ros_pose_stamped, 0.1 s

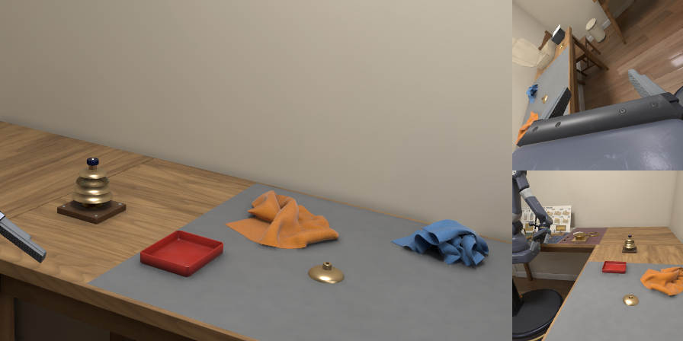R 305 -218 938, -5 -89 -46, -88 26 -40, 110. Base. Camera -486 -687 1403, 93 19 -31, 22 -97 8
pose: {position: {x: 0.3046, y: -0.2184, z: 0.9378}, orientation: {x: 0.428, y: -0.739, z: 0.435, w: 0.286}}
gripper: {position: 0.1100}
base: {forward: 0.0000, left: 0.0000, turn_left: 0.000}

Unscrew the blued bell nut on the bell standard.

pose: {position: {x: 0.3060, y: -0.2191, z: 0.9371}, orientation: {x: 0.428, y: -0.739, z: 0.434, w: 0.287}}
base: {forward: 0.0256, left: -0.0181, turn_left: 0.000}
